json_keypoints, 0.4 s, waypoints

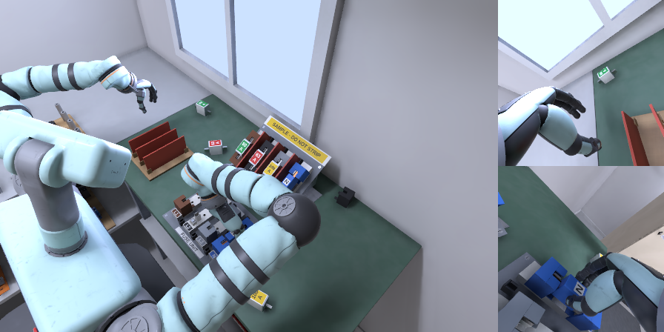R 389 -95 61, 2 -2 -100, -8 -100 2, 16, tips 13 23 104, 19 51 105, 3 53 105. L 462 417 152, 0 0 -100, -87 -50 0, 45, tips 12 -10 104, 18 -68 105, 3 -68 105. Base. Camera 144 -422 803, 44 49 -76, 74 -67 0
{"right": {"points": [386.1, -92.6, 180.7, 390.3, -76.6, 60.5, 387.3, -112.7, 61.0], "thumb": [12.6, 23.3, 104.0], "index": [19.0, 51.4, 105.4], "middle": [3.2, 52.9, 104.9]}, "left": {"points": [461.8, 417.1, 271.9, 433.8, 400.8, 151.9, 490.2, 433.1, 152.0], "thumb": [12.3, -10.4, 104.3], "index": [17.7, -67.9, 105.4], "middle": [3.1, -67.9, 105.3]}, "base": [0.0, 0.0, 0.000]}

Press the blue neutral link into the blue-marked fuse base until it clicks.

{"right": {"points": [385.6, -91.8, 184.0, 388.9, -83.4, 63.9, 387.2, -104.7, 64.2], "thumb": [14.4, 43.1, 97.1], "index": [17.4, 37.6, 100.0], "middle": [3.3, 46.6, 102.5]}, "left": {"points": [461.8, 416.9, 273.1, 432.9, 400.1, 153.2, 490.0, 432.7, 152.9], "thumb": [12.4, -9.9, 104.3], "index": [17.7, -68.1, 105.4], "middle": [3.0, -67.8, 105.3]}, "base": [0.2, -0.1, 0.001]}
